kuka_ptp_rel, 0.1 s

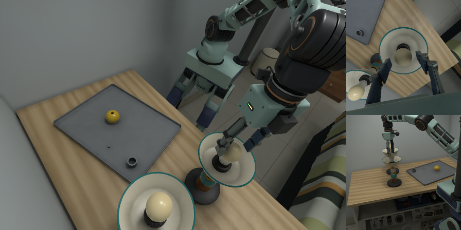R joints -52 42 -37 60 24 84 149, 538 327 304, 1 0 -100, -77 63 -1, 74. Torso joints 326. Camera 859 290 667, -59 -29 -75, -60 78 17

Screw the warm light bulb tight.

PTP_REL {A1 0.92, A2 -0.04, A3 0.07, A4 -3.51, A5 -0.08, A6 3.23, A7 0.54}
